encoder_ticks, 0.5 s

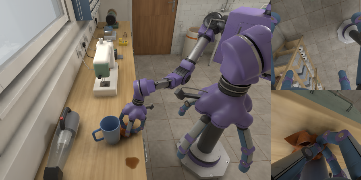R joints 36 3 75 38 -110 6, 761 -290 16, 35 -1 -94, 82 48 30, 0, tips 0 13 171, 15 0 172, 1 31 175, -17 0 168. L joints 91 -14 23 118 151 -152, 765 72 341, 0 0 -100, -24 -97 0, 195, tips 0 110 179, 110 0 179, 0 -110 179, -110 0 179. Camera 1115 112 748, -55 -54 -64, -70 71 -1
2457,2086,2901,2486,791,2117,0,0,13,171,15,0,172,1,31,175,-17,0,168,3084,1885,2308,3388,3768,316,195,0,110,179,110,0,179,0,-110,179,-110,0,179

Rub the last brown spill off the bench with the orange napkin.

2393,2072,2999,2496,743,2146,0,0,24,164,-5,0,159,0,6,161,-14,0,166,3086,1886,2305,3391,3764,319,195,0,110,179,110,0,179,0,-110,179,-110,0,179
